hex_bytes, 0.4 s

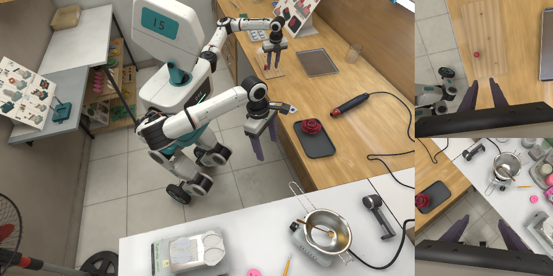R 133 711 465, 21 96 -16, -62 0 -78, 86. L 285 899 1168, 0 100 0, 99 0 13, 34. Base. Camera 990, -10 80 59, 99 12 0

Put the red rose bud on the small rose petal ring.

800800800800800800538B9F77E859813804801BCA800800800
